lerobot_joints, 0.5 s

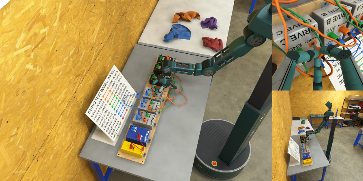R joints -42 30 67 -2 -99 -34, 447 393 114, 16 59 -79, 18 77 61, 8, tips 0 -5 148, 14 8 151, -14 8 151. Torso joints 806. Base. Camera -354 1190 1556, 49 -38 -78, -66 -75 -5
{"j1.pos": -42.1, "j2.pos": 29.9, "j3.pos": 67.5, "j4.pos": -1.9, "j5.pos": -98.9, "j6.pos": -34.3, "grip.pos": 5, "thumb_x.pos": 0.0, "thumb_y.pos": -4.6, "thumb_z.pos": 147.8, "index_x.pos": 13.6, "index_y.pos": 7.8, "index_z.pos": 151.4, "middle_x.pos": -14.2, "middle_y.pos": 8.2, "middle_z.pos": 151.1, "t1.pos": 805.6, "forward.pos": 0.0, "left.pos": 0.0, "turn_left.pos": 0.0}

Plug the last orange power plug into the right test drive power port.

{"j1.pos": -42.1, "j2.pos": 30.7, "j3.pos": 63.6, "j4.pos": -1.8, "j5.pos": -96.8, "j6.pos": -34.5, "grip.pos": 17, "thumb_x.pos": 0.0, "thumb_y.pos": 15.0, "thumb_z.pos": 133.7, "index_x.pos": -21.5, "index_y.pos": -12.2, "index_z.pos": 122.3, "middle_x.pos": 20.0, "middle_y.pos": -11.9, "middle_z.pos": 122.9, "t1.pos": 805.6, "forward.pos": 0.0, "left.pos": 0.0, "turn_left.pos": 0.0}
